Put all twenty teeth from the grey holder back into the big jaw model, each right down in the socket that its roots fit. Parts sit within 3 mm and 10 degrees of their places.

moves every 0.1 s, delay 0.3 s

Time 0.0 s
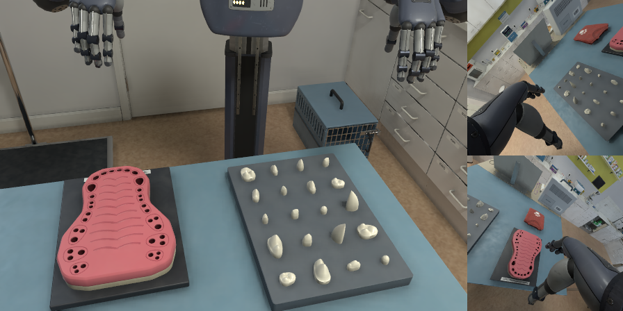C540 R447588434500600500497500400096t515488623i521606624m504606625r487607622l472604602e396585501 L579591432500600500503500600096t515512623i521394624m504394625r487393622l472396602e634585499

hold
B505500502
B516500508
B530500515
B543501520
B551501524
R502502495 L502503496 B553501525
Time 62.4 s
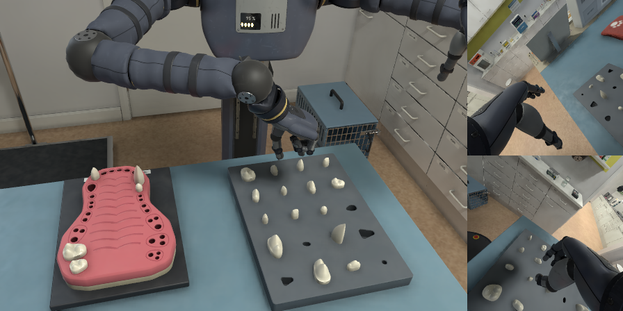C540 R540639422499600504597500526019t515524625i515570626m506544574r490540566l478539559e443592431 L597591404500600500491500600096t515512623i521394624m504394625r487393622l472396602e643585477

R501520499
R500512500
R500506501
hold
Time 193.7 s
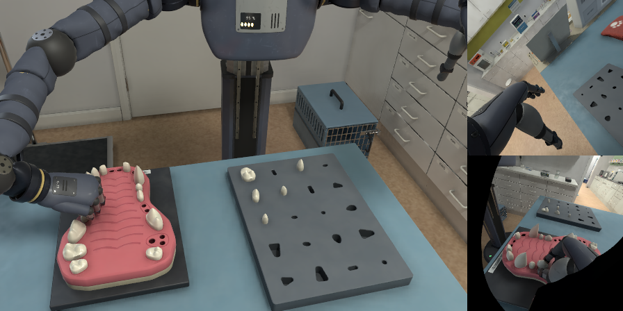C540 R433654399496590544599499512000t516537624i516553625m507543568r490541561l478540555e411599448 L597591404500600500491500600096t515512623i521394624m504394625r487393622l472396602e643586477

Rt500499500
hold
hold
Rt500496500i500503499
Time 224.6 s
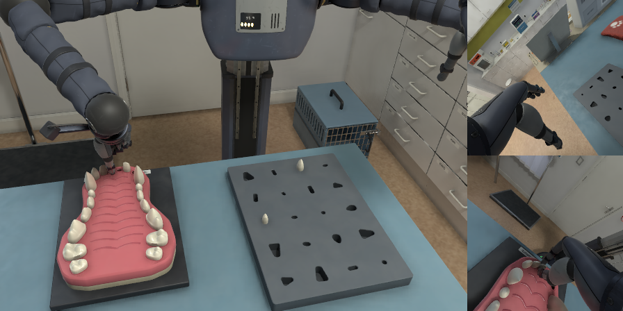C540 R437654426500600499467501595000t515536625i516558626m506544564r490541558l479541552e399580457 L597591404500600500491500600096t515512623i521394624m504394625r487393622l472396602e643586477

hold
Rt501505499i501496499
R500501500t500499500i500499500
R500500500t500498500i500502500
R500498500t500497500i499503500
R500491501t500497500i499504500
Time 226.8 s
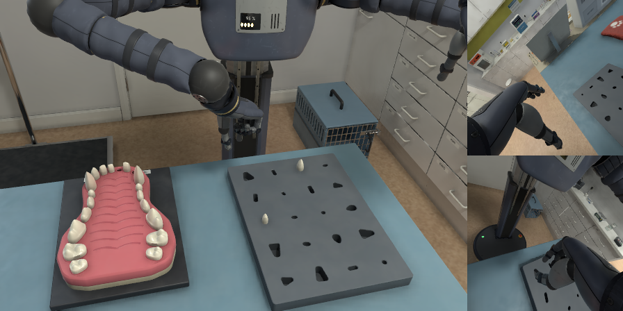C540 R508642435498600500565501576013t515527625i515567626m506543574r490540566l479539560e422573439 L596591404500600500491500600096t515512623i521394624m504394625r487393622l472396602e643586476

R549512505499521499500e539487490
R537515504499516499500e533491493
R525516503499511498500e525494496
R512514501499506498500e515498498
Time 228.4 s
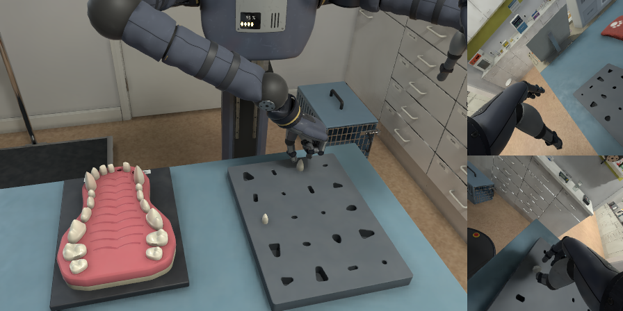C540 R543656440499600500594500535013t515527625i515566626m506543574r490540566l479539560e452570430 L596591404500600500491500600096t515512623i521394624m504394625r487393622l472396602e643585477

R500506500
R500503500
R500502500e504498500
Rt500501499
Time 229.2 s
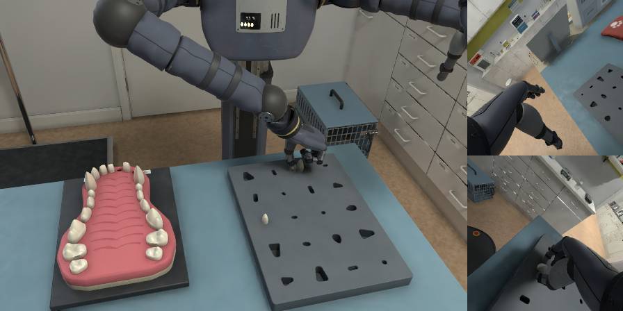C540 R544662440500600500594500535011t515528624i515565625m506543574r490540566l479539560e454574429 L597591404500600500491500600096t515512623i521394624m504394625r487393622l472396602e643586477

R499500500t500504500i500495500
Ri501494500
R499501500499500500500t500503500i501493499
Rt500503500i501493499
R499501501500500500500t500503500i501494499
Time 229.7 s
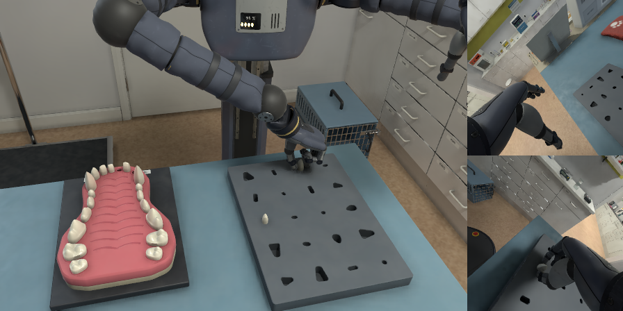C540 R544662440500600500594500534006t515532624i515562626m506543574r490540566l479539560e454573429 L597591404500600500491500600096t515512623i521394624m504394625r487393622l472396602e643586477

Rt500502499i501497499
Rt500506498i501493498m500500497r500500498l500501498
R499499500t501507498r500500497l501500497
R499497500i501493498m500500497l501500497
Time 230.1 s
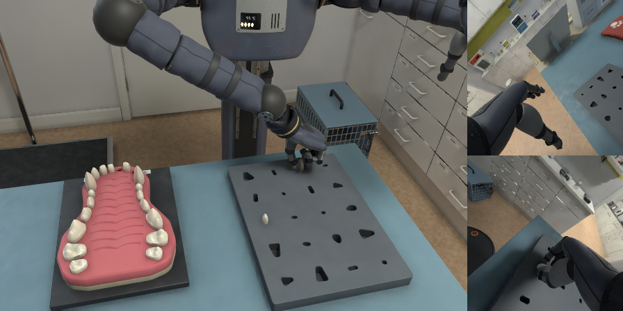C540 R544662440500600500594500534004t515532625i516559626m506543574r490540566l479539560e454573429 L597591404500600500491500600096t515512623i521394624m504394625r487393622l472396602e643586477

R500493500t501506499i501494498m500500497r500500497l501500497
R500488500t500504499i500496499m500500497r500500497
R500484500m500500497l500501498
R499480500r499501499
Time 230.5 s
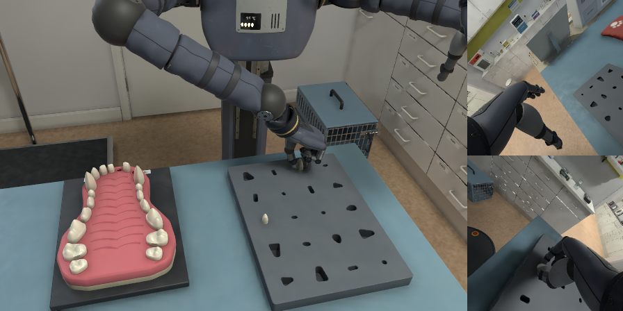C540 R543661440500600500594500534003t515533624i516558626m506543571r491540563l479539557e453573429 L597591404500600500491500600096t515512623i521394624m504394625r487393622l472396602e643586477

R495475499500499500500t501504499
R488471499500498500500e480486506
R472470497500495500500e468492509
R456471494501491500500e454500513
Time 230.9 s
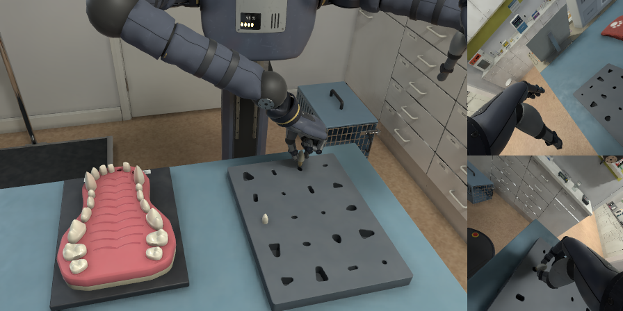C540 R543653440500600500594500534004t515533624i516559626m507544568r490541560l479540554e451569430 L597591404500600500491500600096t515512623i521394624m504394625r487393622l472396602e643586476

R446478492501490500500e449506517
R442487492500489500500t500505499e451509520
R441494492500488501500t500507498i501493498e454511522
R441498492501488501500m500501499r500501499e459512523
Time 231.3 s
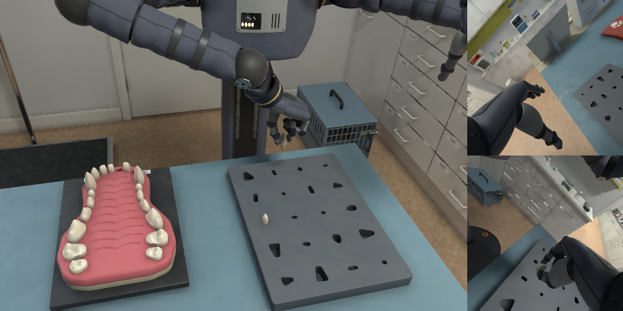C540 R525639437501600500590500544004t516533624i516559626m507544568r490541560l479540554e431566436 L597591404500600500491500600096t515512623i521394624m504394625r487393622l472396602e643586477

R440500491501488501500t501508498i502492498m500501498r500501498l500501499e462509525
R439501491501488501500i501492498l500501498e467508525
R439501492501489501500m500500498r500501498e471507525
R440501492501489501500e475506524
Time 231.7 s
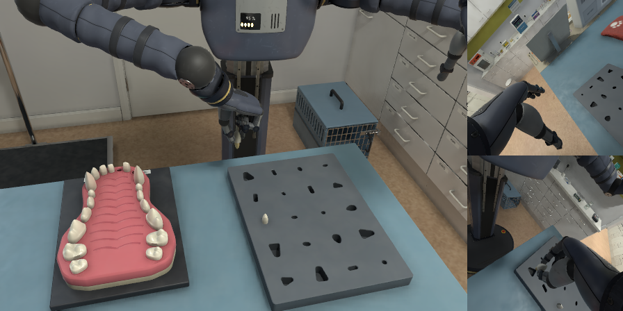C540 R503638433501600500582500558003t515533624i516558626m507544567r490541560l479540554e416570443 L597591404500600500491500600096t515512623i521394624m504394625r487393622l472396602e643586477

R441501492500488501500e481503521
R443502491500488501500
R449503492501490501500
R456504493501492501500
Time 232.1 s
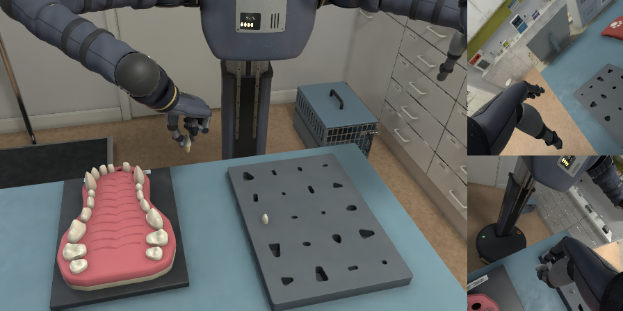C540 R476638429501600500570499571003t515533624i516558626m507545565r490542558l478541552e402573455 L596591404500600500491500600096t515512623i521394624m504394625r487393622l472396602e643586477

R465504495500493501500
R474505496500495502500e497500504
R486507498t501506499i501494498e499500501
R496507499500499501500t501505499i501496498m500500501r500500501l500500501e500500500
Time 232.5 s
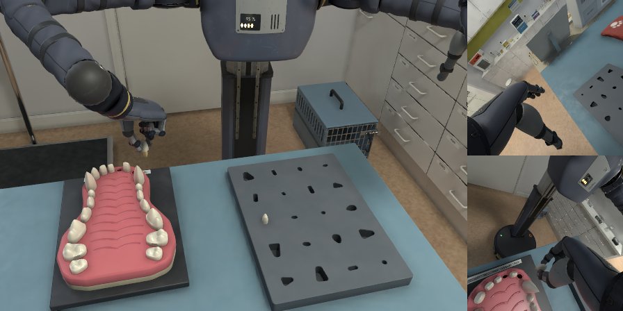C540 R453639426501600500559499581003t515533624i516558626m507544565r490542558l478541552e395576463 L596591404500600500491500600096t515512623i521394624m504394625r487393622l472396602e643586476

R500506500m500500502r500499502
Rl501499502
R500501500
hold
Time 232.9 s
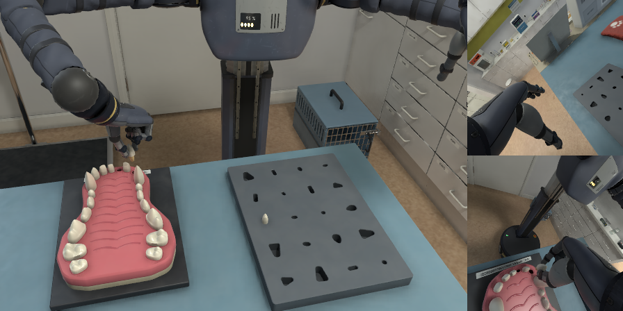C540 R450641425500600500557500582004t515533625i516558626m507545566r490542558l478541553e394576463 L597591404500600500491500600096t515512623i521394624m504394625r487393622l472396602e643586477

hold
hold
R501504500499500500500
R501510500497499501500
R501515501
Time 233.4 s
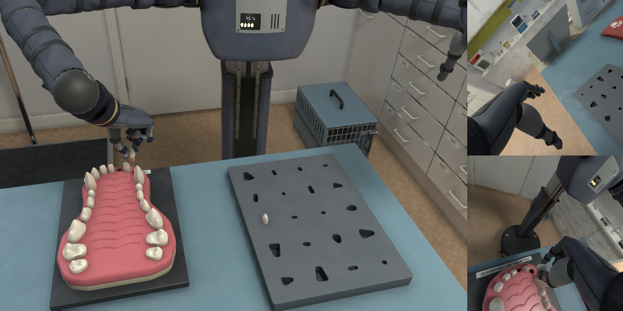C540 R450642425499600500557500582004t516533625i516558625m507545567r490541560l479540554e395576463 L597591404500600500491500600096t515512623i521394624m504394625r487393622l472396602e643586476

R501517501499500500500m500499501r500500501
R500516500
R500514500
R500512500
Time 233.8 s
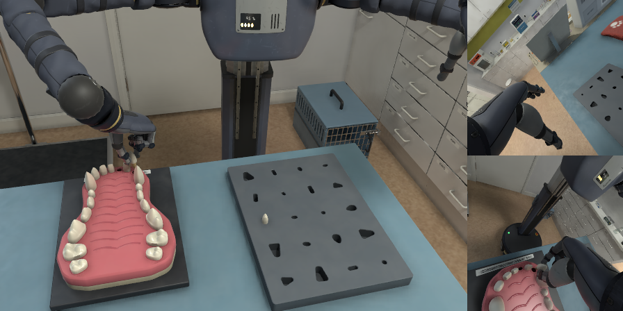C540 R450648425499600498556503583004t516533625i516558625m507544567r490541560l479540554e395578463 L597591404500600500491500600096t515512623i521394624m504394625r487393622l472396602e643586476

R500510500
R500506500
R500503500
hold
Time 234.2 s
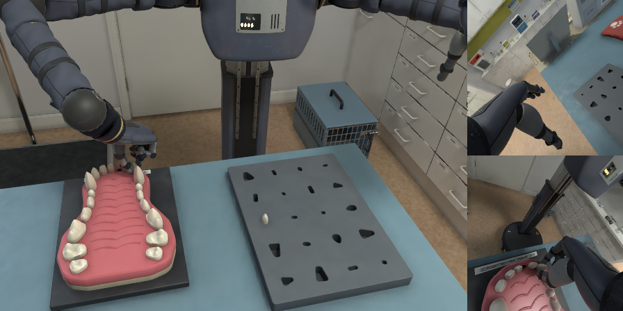C540 R450653425499600498556503583003t516533625i516558625m507544568r490541561l479540555e395580462 L596591404500600500491500600096t515512623i521394624m504394625r487393622l472396602e643586476

hold
Rt500504499i500497499
R500499500t500501500i500499500
R500498500t500499500i500501500
R500497500t500498500i500502500
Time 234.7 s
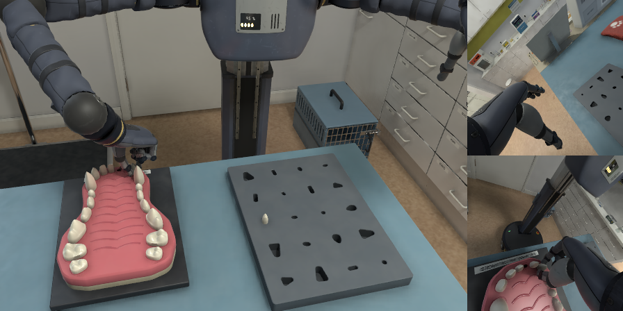C540 R450654425499600497556503583003t516533625i516558625m507544568r490541561l479540555e395580462 L597591404500600500491500600096t515512623i521394624m504394625r487393622l472396602e643586476

R500494501t500497500i500503500
R500490501t500496500i499504500e499493502
R500486500t500496500i499506500m500500502r500500502l500500502
R501482499
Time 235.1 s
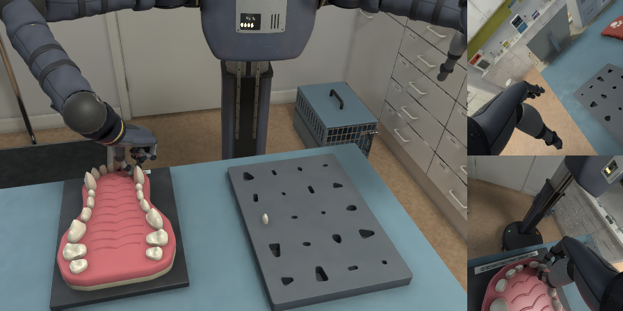C540 R450653425499600497556503583006t515531625i516560626m507544568r490541561l479540555e395580462 L597591404500600500491500600096t515512623i521394624m504394625r487393622l472396602e643586476

R504477498500502500500m500500502r500500502
R511474496500504500500m500500502r500500502l500500502
R528480489500510500500m499500502r500500502
R545490482501517500500m499500502r500500502l500500502e518494477
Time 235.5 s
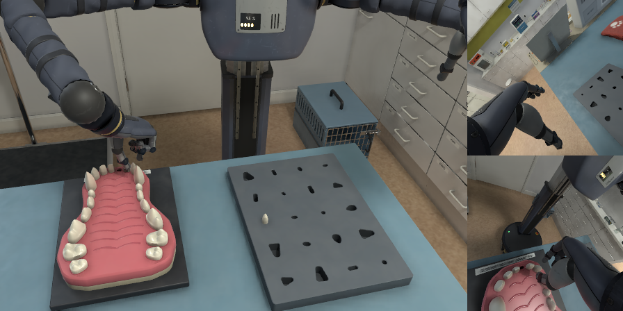C540 R451646425499600497557503582013t515527625i515566626m507544570r490541562l479540556e395577463 L597591404500600500491500600096t515512623i521394624m504394625r487393622l472396602e643586476

R553497477501520500500m500500502e523494473
R556501476501521499500m500500502r500499501l500499501e525496473
R557501476500522499500m500500502r500499501e527496474
R556500476500522499500
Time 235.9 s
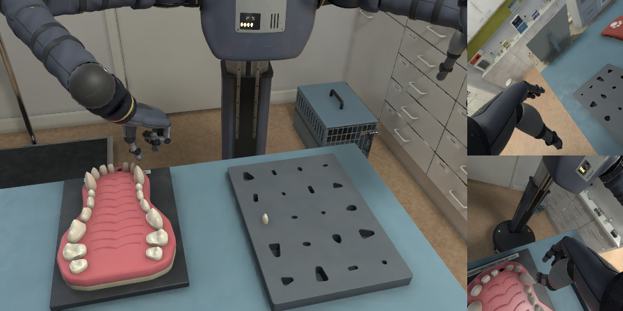C540 R462639420498600498568503573014t515527625i515567626m506543572r490541564l478540558e399575458 L596591404500600500491500600096t515512623i521394624m504394625r487393622l472396602e643586476

R556500477500522499500
R557501477499522499500e531497478
R557501477499522499500e534494479
R554502478499520499500e536493481
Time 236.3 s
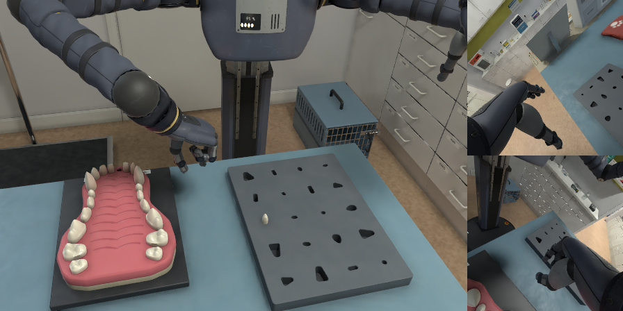C540 R490639409498600500590501544014t515527625i515567626m506543574r490540566l478539559e415573444 L596591404500600500491500600096t515512623i521394624m504394625r487393622l472396602e643586476

R542513482499516499500e531498485
R529524487499512499500
R515528493499507499500
R505526497
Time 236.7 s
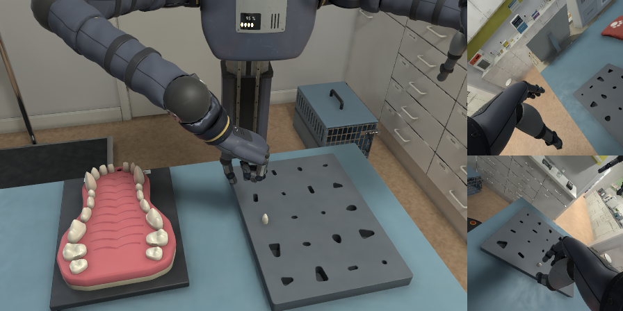C540 R514640400499600501599501515014t515527625i515567626m506543574r490540566l478539559e430571435 L597591404500600500491500600096t515512623i521394624m504394625r487393622l472396602e643586476

R501519499
R500511500
R500505500
hold
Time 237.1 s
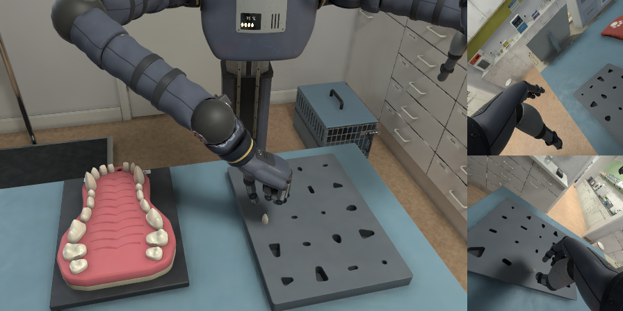C540 R520650397500600501600500506014t515527625i515567626m506543574r490540566l478539559e434575433 L597591404500600500491500600096t515512623i521394624m504394625r487393622l472396602e643586476

hold
hold
R500504500t500504499i500496499
R501508500t500508498i501492498m500500497r500500498l501501498
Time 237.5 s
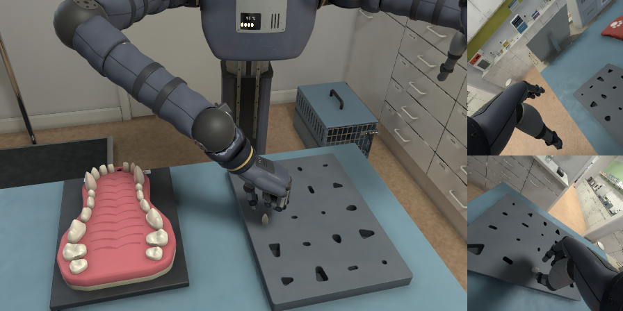C540 R521653397500600500600500506014t515527625i515567626m506543574r490540566l478539559e435578433 L597591404500600500491500600096t515512623i521394624m504394625r487393622l472396602e643586476

R502513500t500503499i500497499m500501500r499500500l501500500
R501515500500501499500t500504499i500496499m500500499r500500499l500500499e502508499
R500515501t500503499m500500497r500500497l500500497e502507499
R500511501500500500500l501500497e502506499
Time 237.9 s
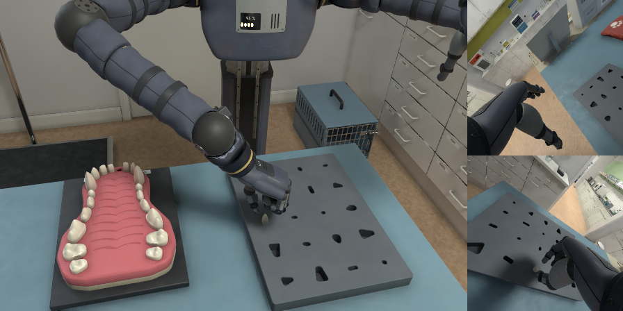C540 R521657397500600500600500506005t515532623i516561624m506543572r490540565l479539558e435580433 L597591404500600500491500600096t515512623i521394624m504394625r487393622l472396602e643586476

R500507500t499495501i499505501m500500502r500500502l500500502e503504499
R500503500m500499503r500500502l500500503
Rt500495502m500500502r500500502l500500502
Rm500500502r500500501l500500501
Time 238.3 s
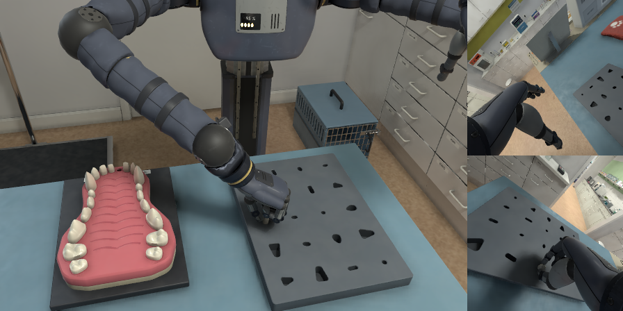C540 R521662397500600500600500506004t515533623i516561624m506543571r490540563l479539557e436582432 L596591404500600500491500600096t515512623i521394624m504394625r487393622l472396602e643586476

Ri500502501
Ri500500501r500500501
Rt500504500i500497500
R499501500t500505500i500495500
R499501500500499500500t500506500i501494500
Rt500505500i501494500
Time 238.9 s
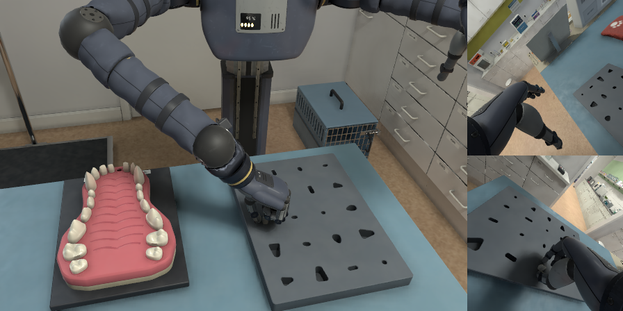C540 R521662397500600500600500505010t515529625i515565626m507543575r490540566l478539559e436582432 L597591404500600500491500600096t515512623i521394624m504394625r487393622l472396602e643586476

R499501500t500505500i501494500
Rt500500499i501493500
R499501500t500504498i500494498m500500499
Rt501508497i501491496m500500497r500500497l501500497
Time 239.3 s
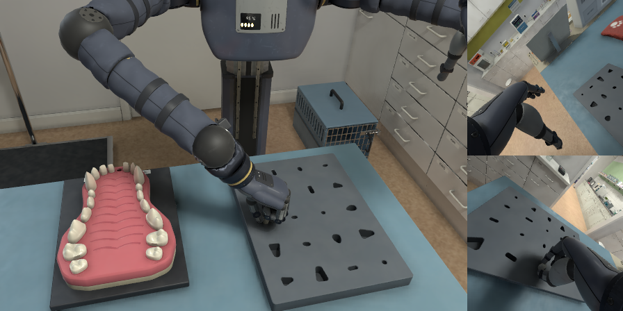C540 R521662397501600500600499506002t515535625i516560626m506543575r490540566l478539559e436582432 L597591404500600500491500600096t515512623i521394624m504394625r487393622l472396602e643586476

Rt501510498i501494497
R499499500t501510498i501493498m500500497r500500497
R500497500t501509498m500500497r500500497l501500498
R500493500m500500497l500500498
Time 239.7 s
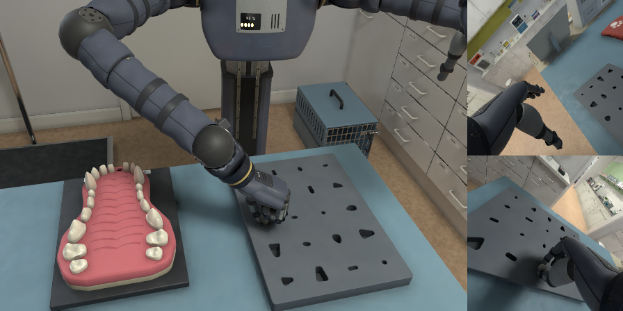C540 R521662397500600500600500506000t515535624i516557626m507543573r490540565l479539559e436582432 L597591404500600500491500600096t515512623i521394624m504394625r487393622l472396602e643586476

R501488500i502491497m500500497r500500497l500500498
R500484500
R499480501m500500497r500501498l500501498
R495474503500497500500e494485503
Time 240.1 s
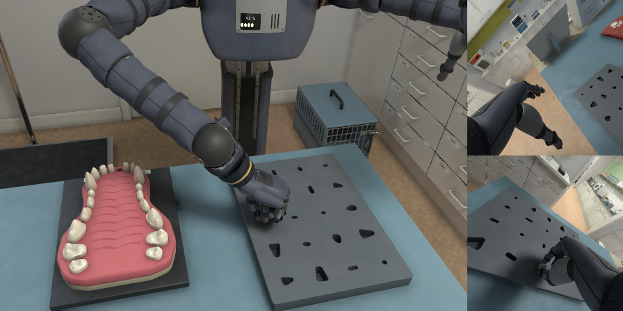C540 R521660397500600500600500506000t515536625i516559626m507543569r490540561l479539555e435581433 L597591404500600500491500600096t515512623i521394624m504394625r487393622l472396602e643586476

R487470505500492500500e488485506
R472469511500483500500m500501498r499501499l500501499e480491509
R457471517500475500500e471496514
R448479520500470500500e472501514
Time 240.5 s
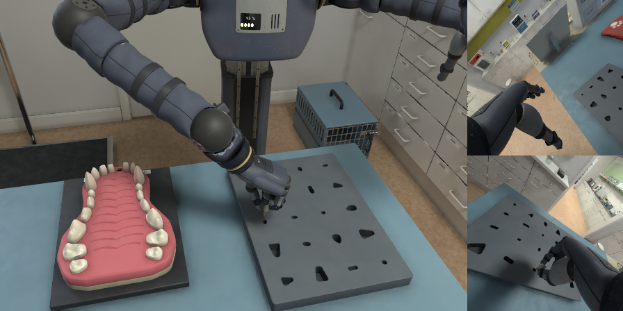C540 R519650398500600500600500510000t515536625i517558626m507543566r490541559l479540553e432575434 L597591404500600500491500600096t515512623i521394624m504394625r487393622l472396602e643586476

R443487521501467501500e475502514
R442494522501465501500e478501514
R442498523501465500500e480503513
R442500523501465501500e481501514
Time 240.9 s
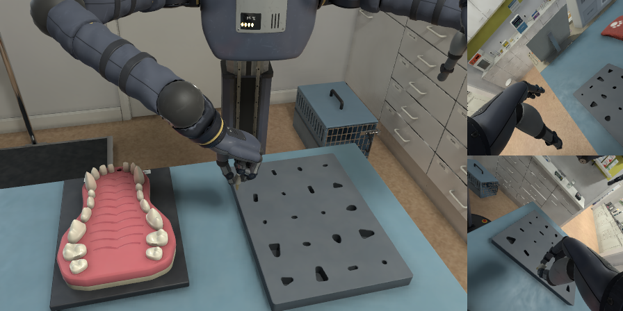C540 R503640404500600499591500541000t515536625i517558626m507544564r490541558l478541552e422574439 L597591404500600500491500600096t515512623i521394624m504394625r487393622l472396602e643586476

R442500523501465501500e482501514
R442501523501465501500e481501516
R443502522501466501500e481498518
R449502520501469501500
